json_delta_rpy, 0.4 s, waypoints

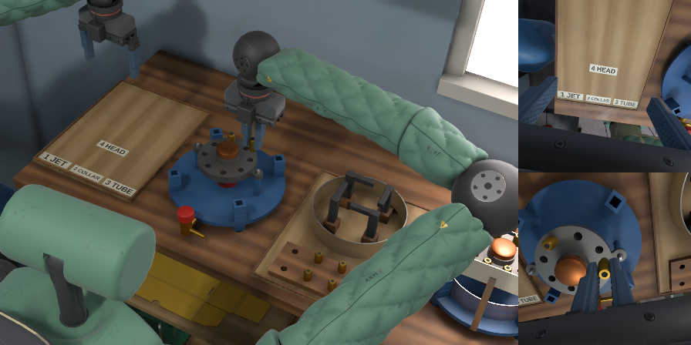R 604 -11 157, -1 -1 -100, 0 -100 1, 14. L 606 330 222, 0 0 -100, -5 -100 0, 110. Camera -453 -546 1188, 65 32 -69, 47 -88 4

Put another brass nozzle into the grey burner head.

{"right": {"position": {"x": 32.0, "y": 31.6, "z": -20.0}, "rotation": {"roll": 0.2, "pitch": -0.4, "yaw": 0.0}, "grip": 0.00}, "left": {"position": {"x": 0.2, "y": -0.4, "z": -0.1}}}
